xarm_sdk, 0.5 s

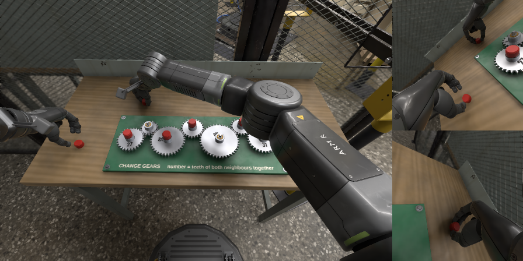R 585 195 4, 9 -1 -100, 71 70 6, 19, tips 15 29 124, 24 63 126, 6 63 126, -10 40 66, -21 39 59. L 397 376 40, 0 0 -100, -100 6 0, 32, tips 15 -24 124, 24 -70 125, 6 -70 125, -10 -40 66, -21 -40 59. Base. Head 0 50. Camera 100 4 481, 59 0 -81, 0 -100 0
right.set_servo_cartesian([584.6, 194.7, 4.5, 176.7, 3.9, 134.7])
right.set_gripper_position(169)
right.move_thumb(14.9, 29.0, 124.3)
right.move_index(23.6, 63.0, 125.6)
right.move_middle(6.2, 63.2, 125.5)
right.move_ring(-10.1, 39.9, 65.7)
right.move_little(-21.3, 39.0, 59.1)
left.set_servo_cartesian([397.1, 376.3, 40.0, 180.0, 0.1, -93.4])
left.set_gripper_position(280)
left.move_thumb(15.1, -23.6, 124.5)
left.move_index(23.7, -70.0, 125.3)
left.move_middle(6.5, -70.3, 125.5)
left.move_ring(-9.8, -39.9, 65.9)
left.move_little(-21.0, -39.6, 59.3)
base.move(0.0, 0.0, 0.0)
head.move(-0.1, 50.4)

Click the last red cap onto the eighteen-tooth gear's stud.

right.set_servo_cartesian([579.0, 185.7, 50.6, 176.5, 3.7, 134.4])
right.set_gripper_position(18)
right.move_thumb(17.0, 47.8, 118.1)
right.move_index(22.4, 55.0, 122.4)
right.move_middle(5.6, 53.6, 121.5)
right.move_ring(-10.0, 39.8, 60.4)
right.move_little(-20.5, 39.7, 54.4)
left.set_servo_cartesian([397.2, 376.2, 40.1, 180.0, 0.1, -93.4])
left.set_gripper_position(283)
left.move_thumb(15.0, -23.8, 124.5)
left.move_index(23.6, -70.1, 125.3)
left.move_middle(6.5, -70.0, 125.4)
left.move_ring(-9.9, -39.8, 65.9)
left.move_little(-20.7, -39.6, 59.2)
base.move(-0.1, 0.2, 0.0)
